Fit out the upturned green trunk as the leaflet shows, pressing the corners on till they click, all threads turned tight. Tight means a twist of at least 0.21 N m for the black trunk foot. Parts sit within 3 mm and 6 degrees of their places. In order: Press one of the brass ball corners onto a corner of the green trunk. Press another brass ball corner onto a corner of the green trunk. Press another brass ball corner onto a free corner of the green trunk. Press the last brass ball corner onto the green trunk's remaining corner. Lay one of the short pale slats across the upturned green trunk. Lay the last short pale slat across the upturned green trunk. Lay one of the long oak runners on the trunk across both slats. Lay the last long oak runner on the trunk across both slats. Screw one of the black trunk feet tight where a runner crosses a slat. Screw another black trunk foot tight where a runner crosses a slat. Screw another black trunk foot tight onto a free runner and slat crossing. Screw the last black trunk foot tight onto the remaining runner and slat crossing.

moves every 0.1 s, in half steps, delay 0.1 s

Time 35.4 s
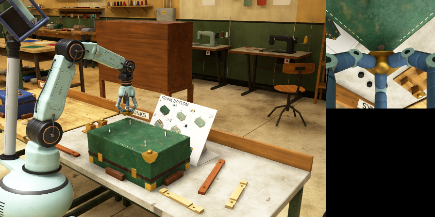C518 R448640673500600500410501544018t500484632i516509632m486508632e394547612

R500536500
R499528496
R500522492
R500520494
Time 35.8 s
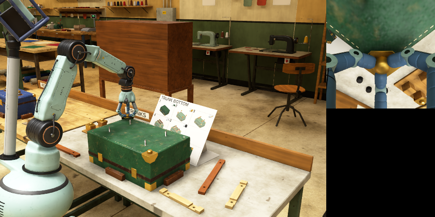C518 R448647673500600500410501544018t500484632i516509632m486508632e396549614

R499518498
hold
hold
R500518500
R500526500
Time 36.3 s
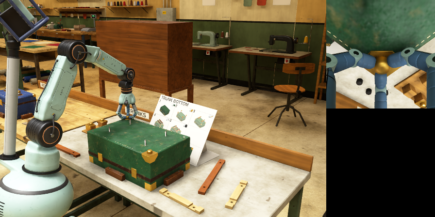C518 R448649672501600500410501544018t500484631i516509632m486508631e396549614

R500532500m519489485
R500538500
R501536502
hold
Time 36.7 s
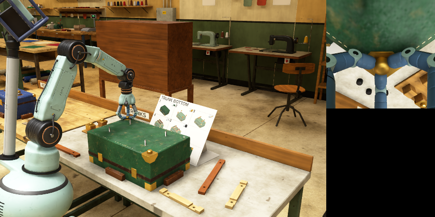C518 R448649672501600501410501544018t500484630i517509630m486508630e397549614

R501524502
R501514502
R501502502
R501494502
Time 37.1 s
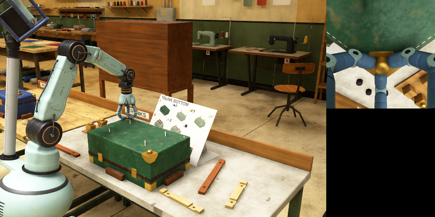C518 R448649672501600500410501544018t500484630i517509630m486508630e397549614

R501492502
hold
Rt500514490m519489484
hold
Rt500511492i484491488m515491488
R501494502500498500500t500504498i494497497m506497497
Rt500499500i501500500m499500500
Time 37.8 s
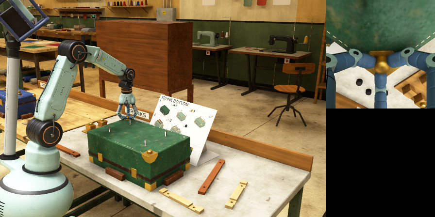C518 R448649672500600500410500544018t500484632i516509632m486508632e396549614

Rt500497500i503502500m497502500
Rt500495499i504502499m496503499
Rt500493500i504503500m494504500
hold
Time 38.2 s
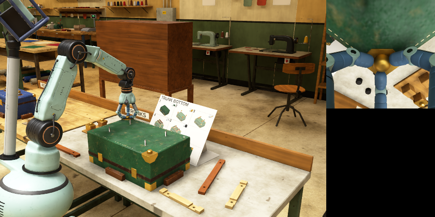C518 R448648672500600500410501543025t500480632i520511632m483510632e396549614

R500498500t500497501i501501501
R500478500
R498454501502498499500i499500500
R488440510507492494500
